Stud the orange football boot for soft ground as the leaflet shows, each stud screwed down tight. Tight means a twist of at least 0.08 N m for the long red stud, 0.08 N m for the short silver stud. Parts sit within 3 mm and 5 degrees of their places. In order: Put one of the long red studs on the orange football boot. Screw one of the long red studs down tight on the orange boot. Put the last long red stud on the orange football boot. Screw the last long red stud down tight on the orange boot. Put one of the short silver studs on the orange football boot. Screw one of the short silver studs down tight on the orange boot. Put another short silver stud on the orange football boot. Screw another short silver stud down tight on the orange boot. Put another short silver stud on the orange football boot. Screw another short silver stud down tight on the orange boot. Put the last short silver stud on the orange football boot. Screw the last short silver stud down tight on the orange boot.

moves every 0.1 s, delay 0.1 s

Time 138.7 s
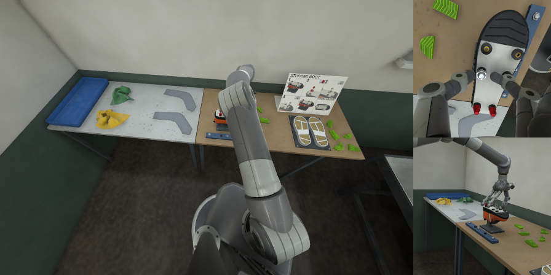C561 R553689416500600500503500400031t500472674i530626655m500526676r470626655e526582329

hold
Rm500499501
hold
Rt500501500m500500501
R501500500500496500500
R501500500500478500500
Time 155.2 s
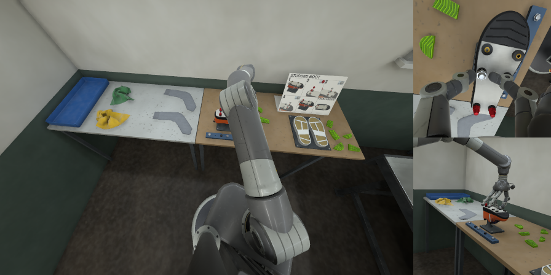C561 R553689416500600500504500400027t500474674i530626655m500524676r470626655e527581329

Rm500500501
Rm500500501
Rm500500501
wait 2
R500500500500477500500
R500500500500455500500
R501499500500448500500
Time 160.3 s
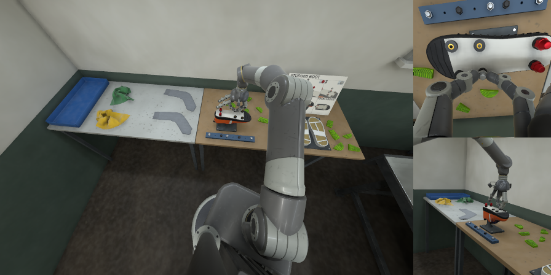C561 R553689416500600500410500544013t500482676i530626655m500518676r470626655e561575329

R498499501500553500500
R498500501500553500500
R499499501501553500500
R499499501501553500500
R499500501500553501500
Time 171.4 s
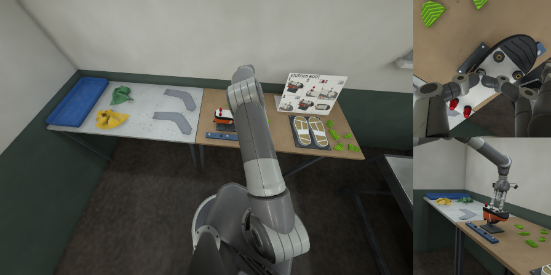C561 R553687416500600500562500422000t500485657i530609669m500505653r470609669e532576328

R499482493500459500500i500492505m500508504r500492505
R497487488499454500500t500490507i500516489m500511506r500516489
R496493483499453500500t500492505i500516489m500511504r500516489
R495497480500453500500t500493503i500516489m500510503r500516489
R495499479500453500500i500510492r500510492
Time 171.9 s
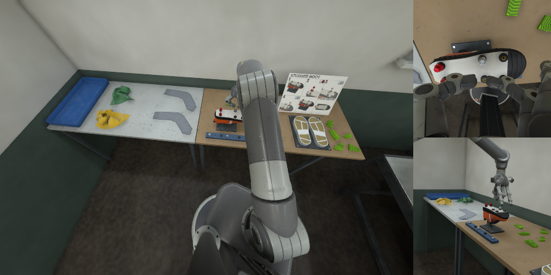C561 R552680410500600500600500493020t500477657i530617663m500520659r470617663e538564322

R495499479499453500500
R494500480499453500500i500503497
R495500480499453500500
R495500479499453500500
R495499479500453500500i500503497
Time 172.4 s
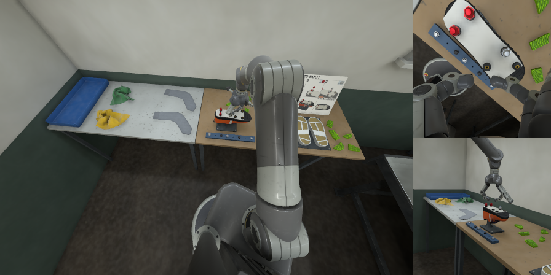C561 R549680399500600500566500575028t500474658i530622659m500525660r470624658e545554316

R495499480500454500500
R495500480499454500500
R495500480499453500500
R495500480499453500500
R495501479499453500500
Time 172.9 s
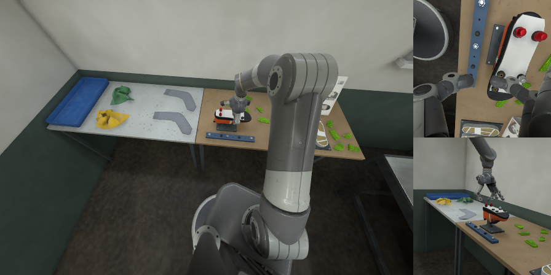C561 R546680387500600501479499598028t500473658i530622659m500525660r470624658e553548310

R495505480499453500500
R495509482499453500500
R495512486500454500500
R496515490500454500500
R497519494499453500500
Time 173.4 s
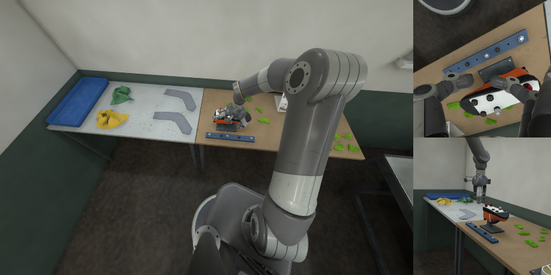C561 R543684378500600501410500543028t500473658i530622659m500525660r470624658e560547309

R497521497499453500500
R498521499500453500500
R498520500500454501500
R497528501500464501500
R497540502500477500500
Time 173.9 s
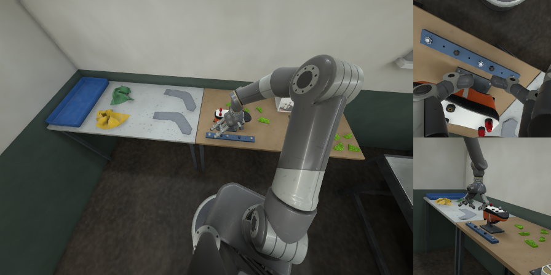C561 R541696377500600500410500456028t500473658i530622659m500525660r470624658e568556316

R496548506501488500500
R498548511
R500539513
R501527512
R501514507
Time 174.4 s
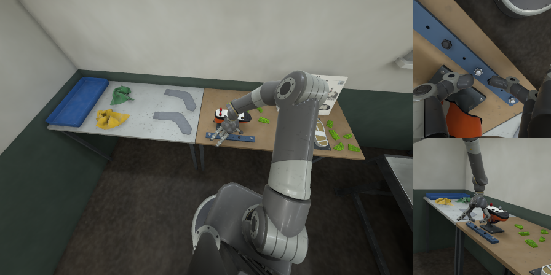C561 R540720381500600500418499442028t500473658i530622659m500525660r470624658e567574327

hold
R500500501
hold
R500500500
R500505500
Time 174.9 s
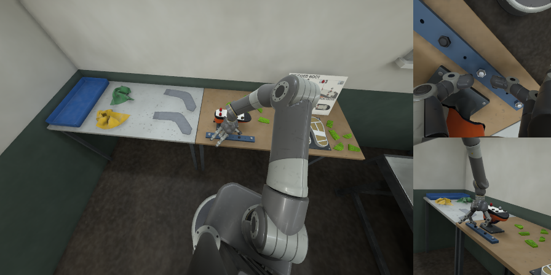C561 R540722383500600500418500443028t500473658i530622659m500525660r470624658e567575328

R500512500
R500514500
R500512500
R500509500
R500507500
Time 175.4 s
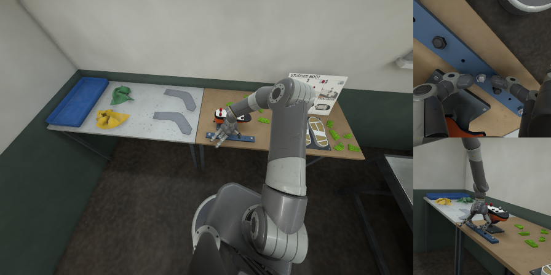C561 R540728383500600500418500443028t500473658i530622659m500525660r470624658e566580330

R500505500
hold
Rt500499501
Rm500500502
Rt500500502i500503498
Rt500504501m500497501
Rm500496501
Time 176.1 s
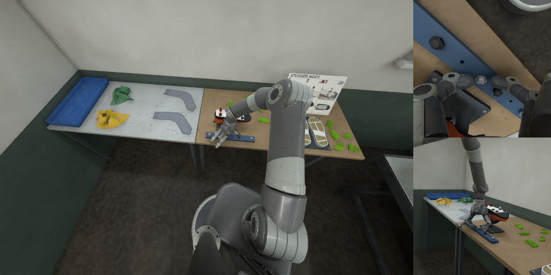C560 R540729383500600501418500443027t500474657i530623658m500524659r470624658e566580331

hold
R500504499499500500500t500503501m500496501
Rm500496501
Rt500497501
Rt500497501m500496501
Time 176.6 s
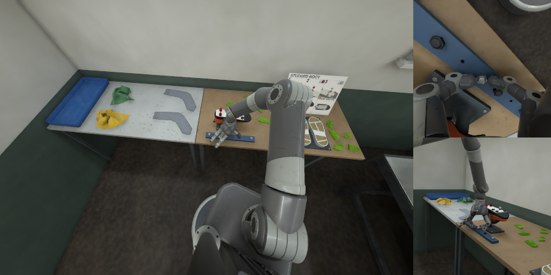C561 R540729383500600500418500443017t500478657i530625657m500518659r470624658e566580331

R500503499t500501500i500499501m500498500r500501499
R501501499t500504499i500494505m500495498r500498502
Rt500508497i500493506m500491495r500493505
R501499500i500492506m500490495r500490508
R501497500t500508497i500492506m500489495r500490507
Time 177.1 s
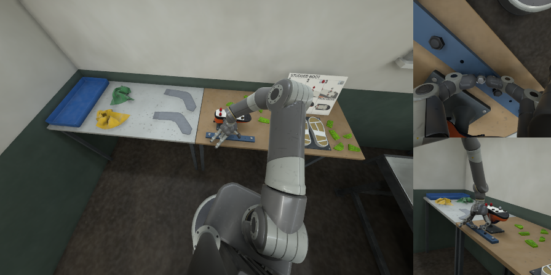C561 R540729383500600500418500443013t500479656i530619661m500515658r470618663e566580330

R500497500t500508497i500492506r500495504
Ri500492505r500498501
Rt500508497i500492505m500489495
Ri500492505r500501499
Ri500492505
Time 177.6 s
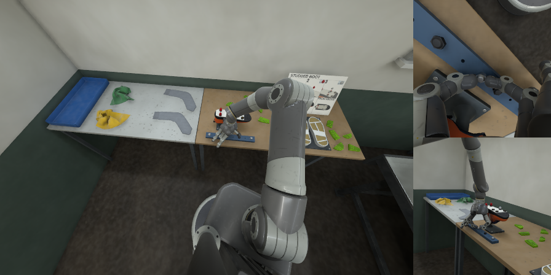C561 R540728383500600500418500443011t500480657i530607669m500514659r470605672e566579330

Ri500492505
R500500499i500492504r500504497
hold
R500499499
R500498499i500497501
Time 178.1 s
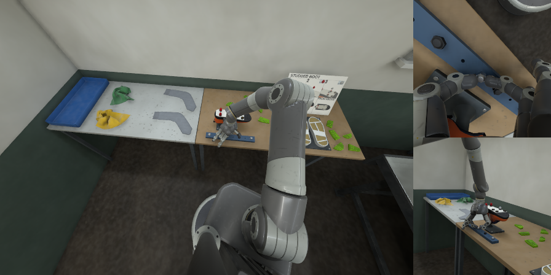C561 R540728383500600500418500443010t500480657i530597675m500514659r470602674e566579330

R500498500
R500498500
hold
hold
R500501500
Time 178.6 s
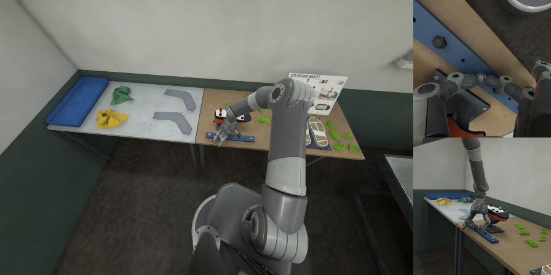C561 R540727383500600500418500443010t500480658i530594676m500514659r470602674e566579330

R500502500
R500502500
R500502500
hold
hold
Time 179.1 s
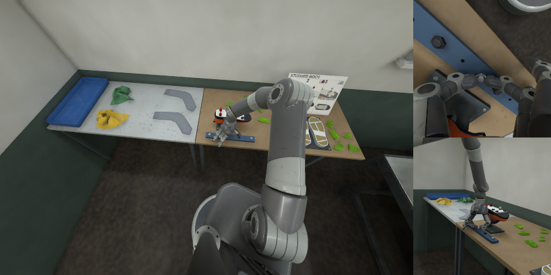C561 R540728383500600500418500443010t500481657i530594676m500514659r470602674e566579330

Rt500504498m500494497r500503498
Rt500500501m500499500r500501500
Rt500498500m500501500
Rt500497500m500503500
Rt500495500m500504500
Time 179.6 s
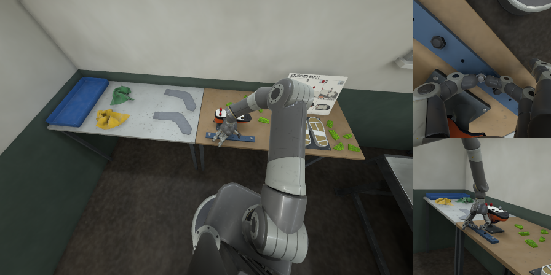C561 R540728383500600500418500443013t500479657i530594676m500515660r470602674e566579330

Rt500492501i500509496m500508500r500507496
Rt500495500i500519490r500513491
Ri500520489r500511492
Ri500516489m500503500r500510493
Ri500512491r500512491
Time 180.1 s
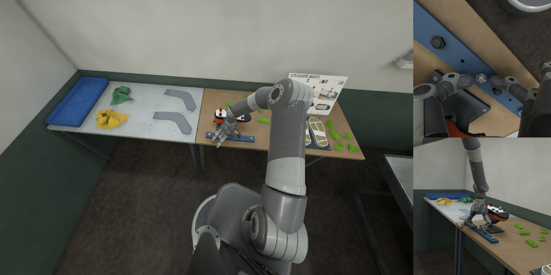C561 R540728383500600500418500443026t500473657i530614666m500523660r470614666e566579330

Rt500500501i500510492r500510492
hold
Ri500503497r500504496
hold
Ri500501499
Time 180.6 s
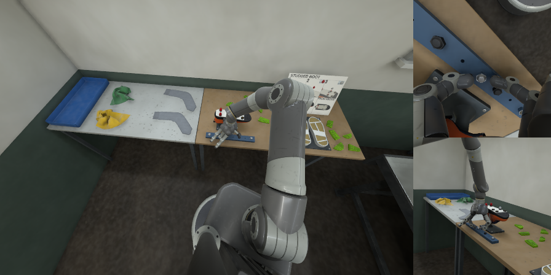C561 R540728383500600500418500443027t500473658i530622659m500524660r470622659e566579330

Ri500504497r500504496
Rr500503497
R501501499i500502498
R501503498
R501504499r500503497
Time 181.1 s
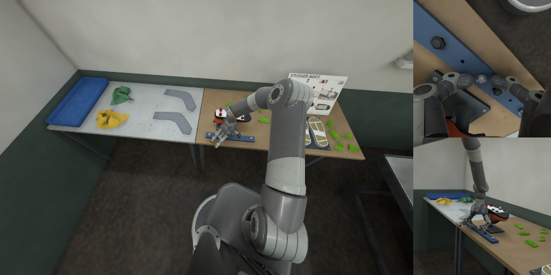C561 R540728383500600500418500443027t500473658i530625656m500524660r470620661e566580330

R500503499
R500504499r500503497
R500505499m500500501r500503497
Rr500503497
Rt500500501r500507494
hold
Rm500500502
